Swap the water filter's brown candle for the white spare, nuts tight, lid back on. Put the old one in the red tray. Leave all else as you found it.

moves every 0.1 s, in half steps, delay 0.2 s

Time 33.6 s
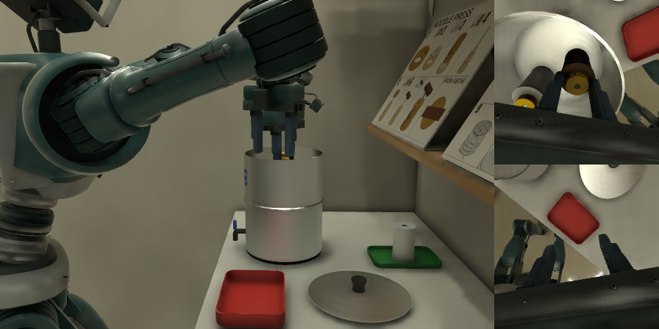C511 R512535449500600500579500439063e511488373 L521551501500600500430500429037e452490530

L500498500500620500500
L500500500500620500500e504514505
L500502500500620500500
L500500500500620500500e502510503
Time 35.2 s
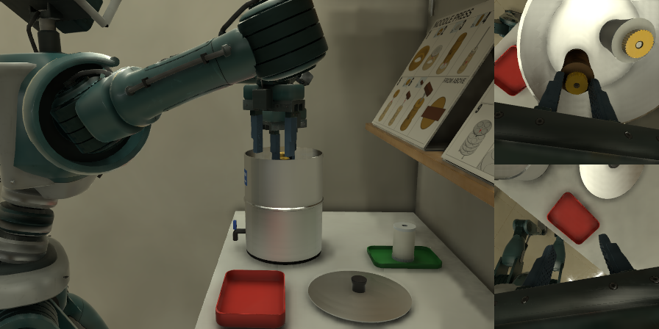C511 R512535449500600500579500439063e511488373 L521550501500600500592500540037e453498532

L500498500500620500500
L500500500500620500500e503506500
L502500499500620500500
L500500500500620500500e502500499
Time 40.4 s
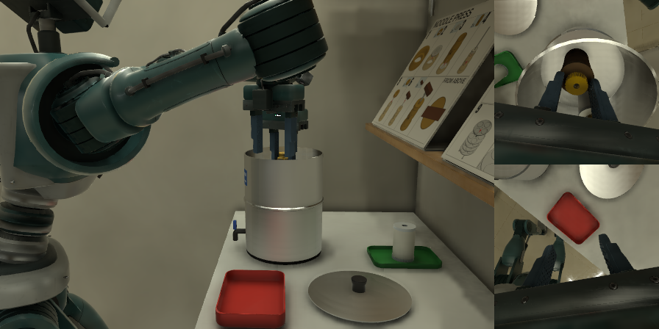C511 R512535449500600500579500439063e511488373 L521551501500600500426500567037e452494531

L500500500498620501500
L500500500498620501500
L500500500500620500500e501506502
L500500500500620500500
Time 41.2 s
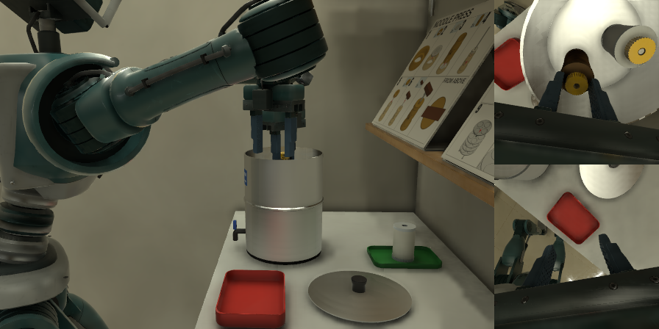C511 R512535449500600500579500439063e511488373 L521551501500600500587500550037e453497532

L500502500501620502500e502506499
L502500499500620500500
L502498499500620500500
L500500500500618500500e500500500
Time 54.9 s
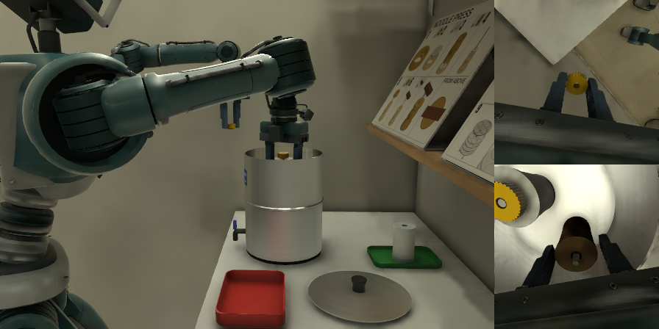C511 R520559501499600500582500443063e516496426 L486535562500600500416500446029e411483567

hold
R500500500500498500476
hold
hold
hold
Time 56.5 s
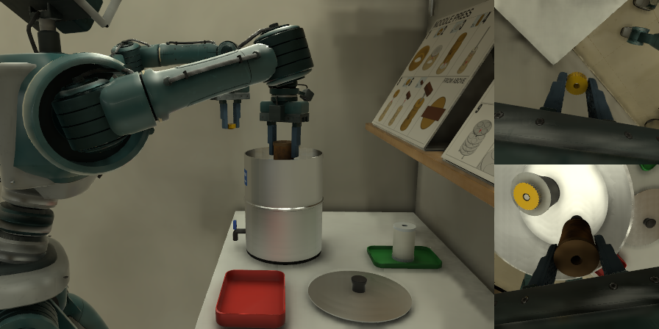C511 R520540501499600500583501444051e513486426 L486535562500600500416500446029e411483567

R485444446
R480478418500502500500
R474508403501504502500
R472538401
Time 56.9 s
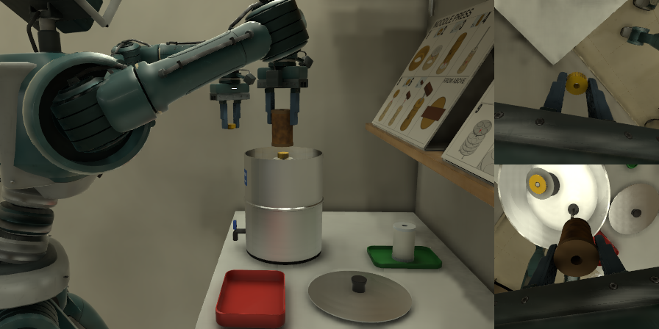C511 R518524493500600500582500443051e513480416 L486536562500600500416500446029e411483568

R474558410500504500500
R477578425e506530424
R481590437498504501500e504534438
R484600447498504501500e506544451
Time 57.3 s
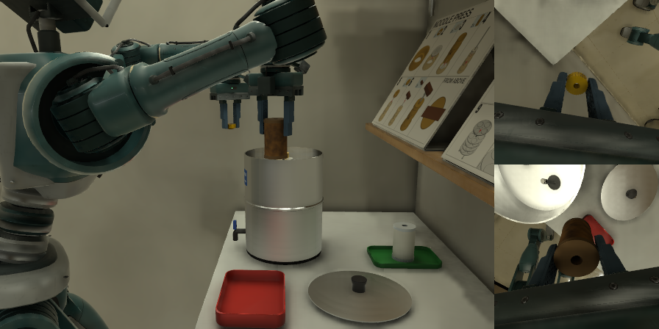C511 R513533473501600501580500441051e516485396 L486535562500600500416500446029e411483568

R487604458498504501500e506542461
R488606467
R489606471500504500500
R489606471
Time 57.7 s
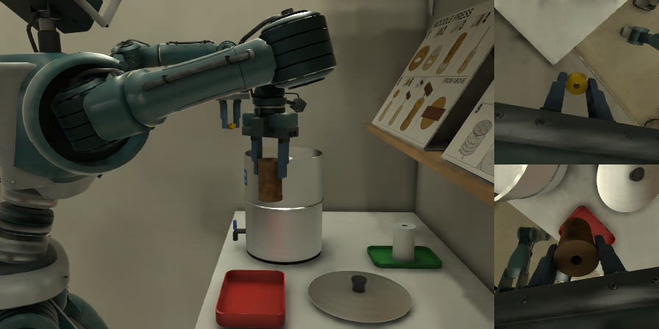C511 R510555462500600500579500438051e517494387 L486535562500600500416500446029e411483568

R489602468500502500500
R489588468500502500500
R492566471e498524487
R494536482
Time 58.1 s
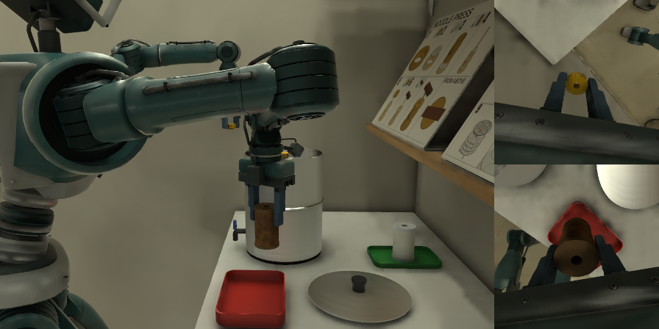C511 R508576457500600500578500437051e518503384 L486535562500600500416500446029e411483568

R498512494
hold
hold
R500520500
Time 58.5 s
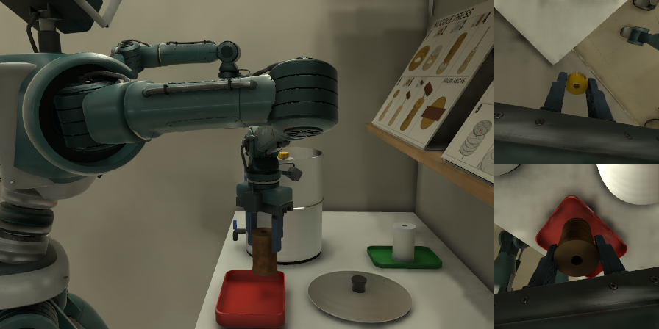C511 R507585453500600500577500437051e518506382 L486535562500600500416500446029e411483567

R500542500
R500550500
R500542500
R498532501
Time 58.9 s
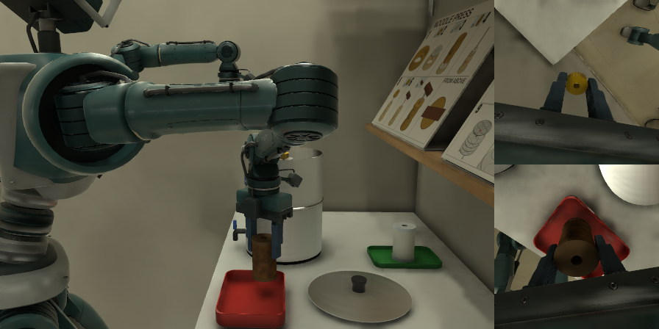C511 R507590453500600500577500436051e518508383 L486535562500600500416500446029e411483567

R500524500
R500512500
hold
hold
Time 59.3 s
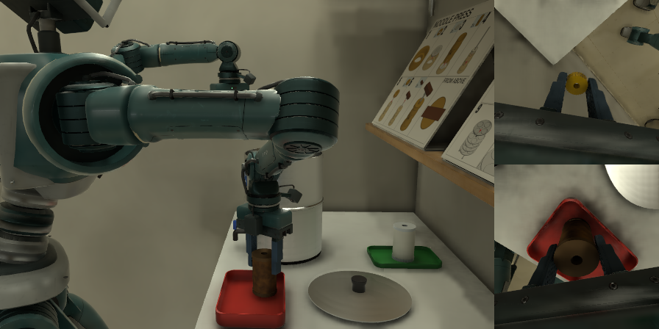C511 R507598453500600500577500437051e519512385 L486535562500600500416500446029e411483567

R500502500500500500523
hold
hold
hold
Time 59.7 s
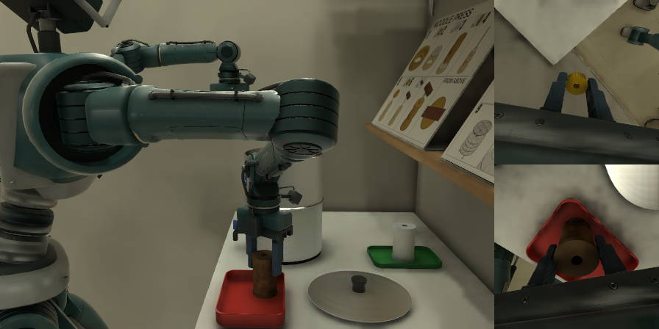C511 R507598453500600500577500437062e519512385 L486535562500600500416500446029e411483567

hold
hold
R500482500
R500448500
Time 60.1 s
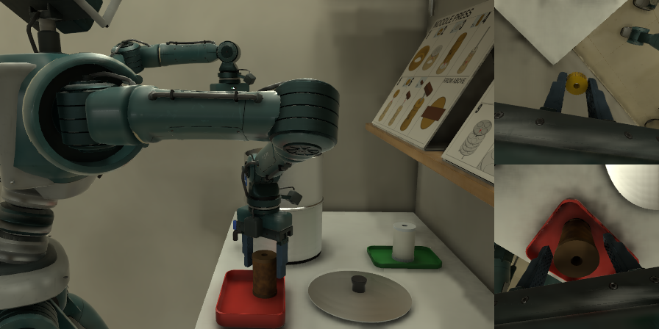C511 R507598453500600500577500437074e519512385 L486535562500600500416500446029e411483567

R511426505503502498500
R525420511506504495500e493460483
R551436522510508490500
R582458534515510487500
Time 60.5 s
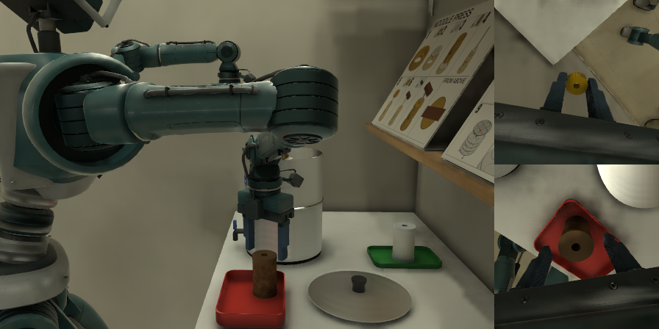C511 R509587454501600502577500436074e518508382 L486535562500600500416500446029e411483567

R600480541518512484500
R606492544520514480500
R607500545521514477503
R609504544519514476500e507508522
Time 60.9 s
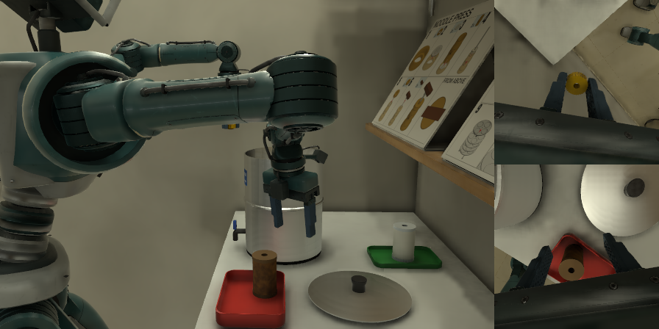C511 R529578462514598514570500429074e517505382 L486536562500600500416500446029e411483568

R609506544521514475500e507506527
R609508544521516475500e507512527
R608510543518516474500
R608512543518514474500
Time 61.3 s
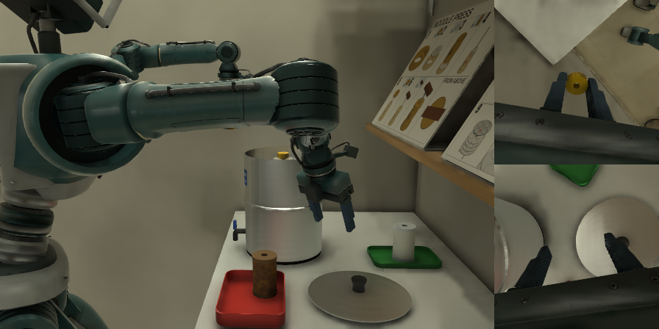C511 R552579472533591526562500422077e519507387 L486535562500600500416500446029e411484567

R607512541517512475500
R606512539515512477500
R594510538512510479500
R581510533508508484500
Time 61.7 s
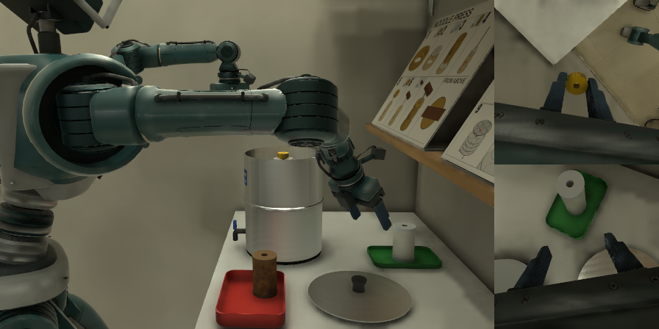C511 R575581481550580532554500416077e521513397 L486535562500600500416500446029e411484567

R555508521506506491500
R525504511504502495500
R505502504
hold
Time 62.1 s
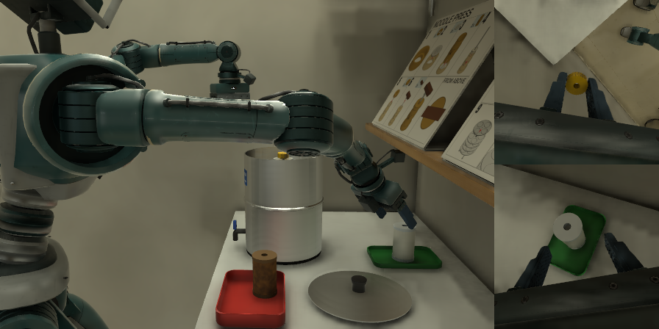C511 R587583486557575534550500414077e521517405 L486535562500600500416500446029e411484567

hold
hold
R513516521500500500488
R527530540
R532538541
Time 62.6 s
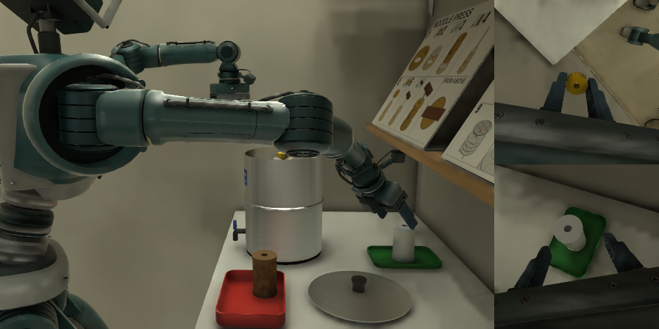C511 R588583487558574534551500414077e521518408 L486535562500600500416500446029e411484567

R533538528
R526534516
R520526510
R511512505
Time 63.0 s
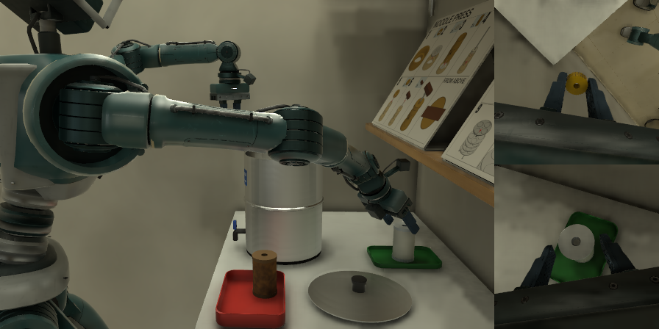C511 R594591494558574534551500414065e518526421 L486535562500600500416500446029e411484567

hold
R500500500
R500500500500500500473
hold
hold
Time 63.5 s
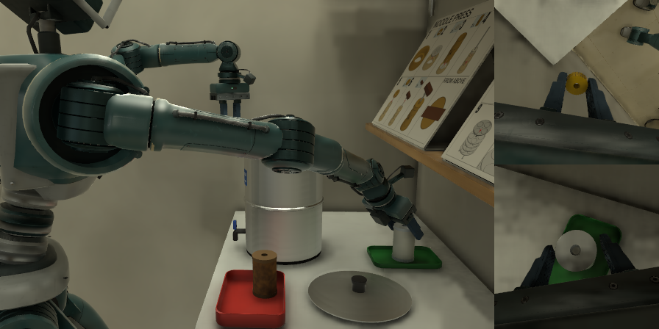C511 R596593495558574534551500414065e517527423 L486535562500600500416500446029e411484567

hold
hold
hold
hold
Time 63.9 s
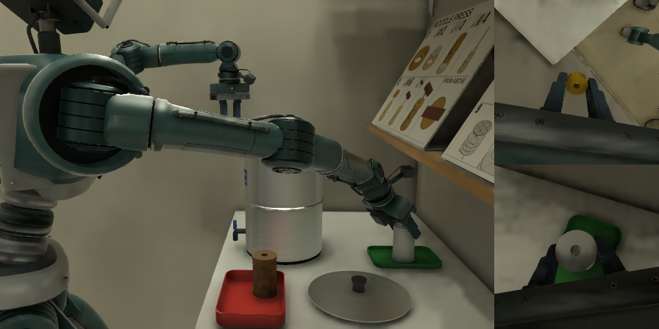C511 R596593495558574534551500414051e517527423 L486535562500600500416500446029e411484567

hold
R499474498500502500500
R493444498500504500500
R476420491500508500500
R453414483500512500500
R441410476500516500500
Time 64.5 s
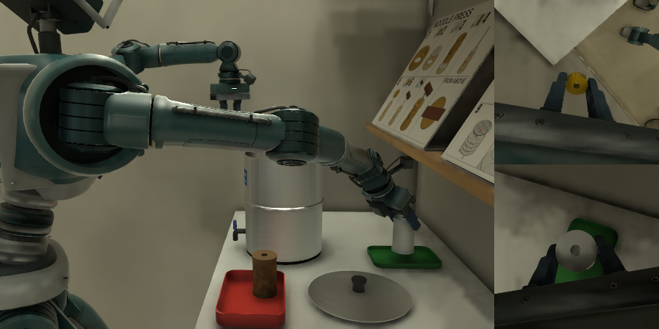C511 R594584494559574532548500412051e519520418 L486536562500600500416500446029e411484567

R436412477500518500500
R436412480500520500500
R437412482500524500500
R438410483500526500500e495442489
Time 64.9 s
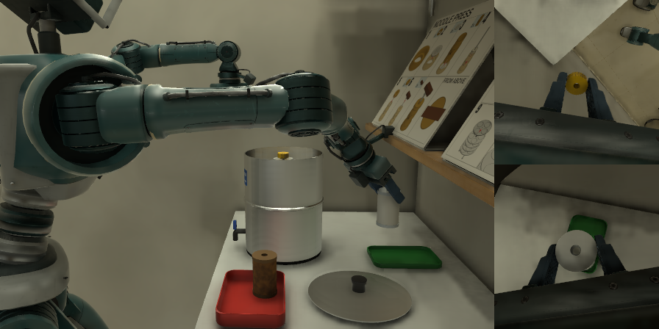C511 R581565489563574524536500407051e521507407 L486535562500600500416500446029e411484567

R439408485500528500500
R440408489500532500500
R438410496501534502500
R436412504500536500500
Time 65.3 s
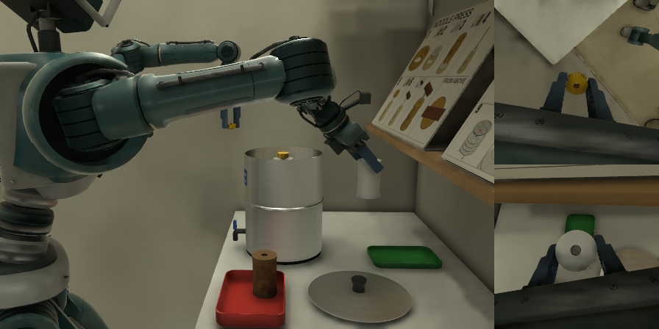C511 R568546485566574511516500401051e519495405 L486535562500600500416500446029e411483568

R433414510498538501500
R427426519498538501500
R421440528500538500500
R413464537500538500500e464462583
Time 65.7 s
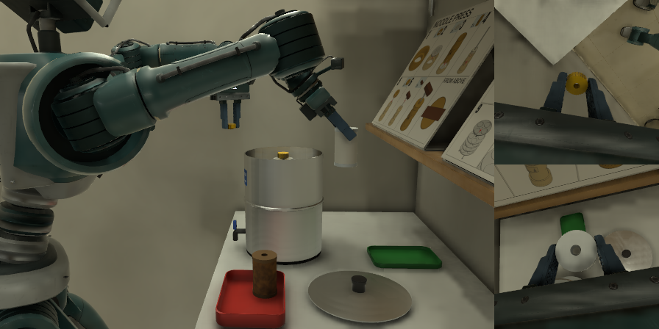C511 R553528487566574493489500401051e515485415 L486535562500600500416500446029e411483567

R408486540500538500500e451452588
R409506542500534500500e443452589
R415516540500530500500e440462584
R430520534500524500500e448478568
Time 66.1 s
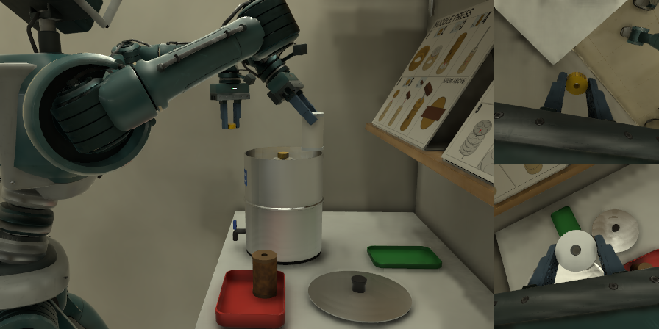C511 R536524494563574477465500406051e509479429 L486535562500600500416500446029e411484567

R447518526500516500500e465494548
R471510514501508502500e485500523
hold
hold
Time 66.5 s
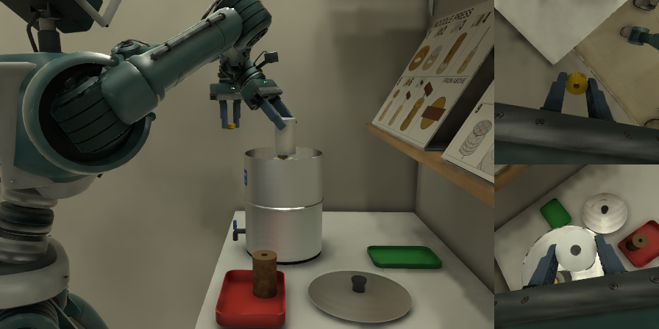C511 R522528500558574467451500413051e498474444 L486535562500600500416500446029e411483568

hold
R500500500
R500504500
R502508499
R503510498
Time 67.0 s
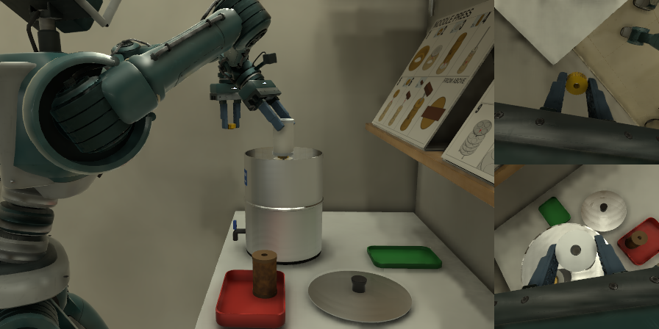C511 R522528500558575467451500413051e498474444 L486536562500600500416500446029e411483568

R502508499
R500508500
R500510500
R500512500
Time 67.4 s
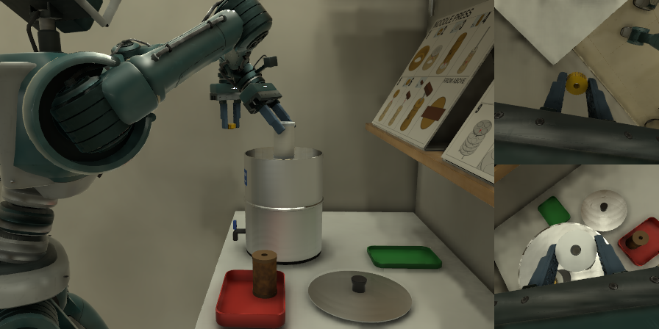C511 R523530500558575467451500413051e498475444 L486535562500600500416500446029e411483568

R500512500
R500510500
R500510500
hold
